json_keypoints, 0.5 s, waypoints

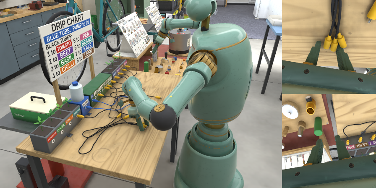R 456 -360 155, 42 0 -91, 0 100 1, 30. L 331 325 15, -29 8 -95, -26 -96 0, 37. Base. Camera 75 1173 692, 26 -83 -49, -96 -29 -2
{"right": {"points": [405.1, -361.0, 264.1, 455.7, -385.3, 155.2, 455.9, -335.6, 155.5]}, "left": {"points": [366.3, 316.3, 129.7, 323.6, 297.7, 15.4, 338.8, 353.1, 15.2]}, "base": [0.0, 0.0, 0.000]}

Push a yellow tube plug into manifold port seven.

{"right": {"points": [406.1, -360.5, 264.1, 456.7, -384.8, 155.1, 456.9, -335.1, 155.5]}, "left": {"points": [367.9, 315.8, 129.3, 326.7, 302.3, 15.0, 339.1, 347.7, 14.8]}, "base": [0.0, -0.7, 0.000]}
